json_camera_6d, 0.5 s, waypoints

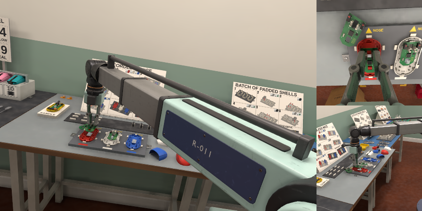R -282 67 930, -17 93 33, 99 16 4, 15. Camera 1275, 16 -93 -33
{"arm": {"position": [-0.282, 0.067, 0.930], "rotation": [0.020, -0.327, 0.945, 0.986, 0.163, 0.035], "gripper": 0.015}}

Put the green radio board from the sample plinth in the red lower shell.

{"arm": {"position": [-0.284, 0.076, 0.933], "rotation": [0.028, -0.325, 0.945, 0.986, 0.165, 0.028], "gripper": 0.006}}
